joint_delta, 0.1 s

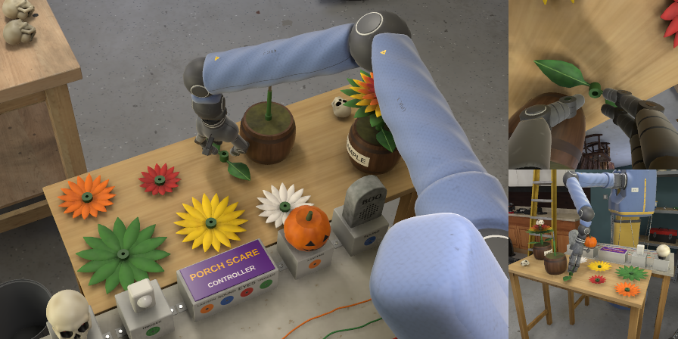R joints 91 53 -122 74 -65 -11 104, 814 -700 50, 5 -34 -94, 99 15 0, 29, tips 0 -26 176, 15 25 178, -15 25 178. Torso joints 828. Base. Camera 99 415 1499, 32 -57 -76, -86 -51 2

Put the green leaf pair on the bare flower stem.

R486497502493512497499493t500503500i500497500m500497500 B500500500
